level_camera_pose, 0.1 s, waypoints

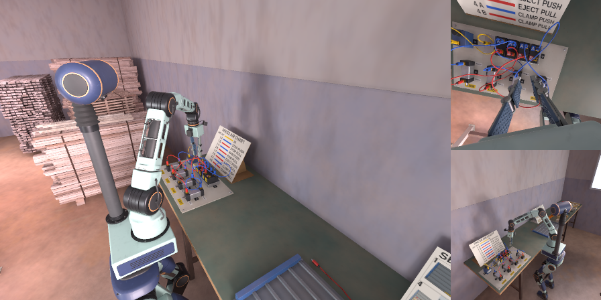R -181 566 1148, 4 100 6, 84 0 -54, 27. Base. Camera 818, -1 43 90, 100 2 0
R455642537504600506584500446027 B500500500

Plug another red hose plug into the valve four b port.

R455642536501600502582500443027
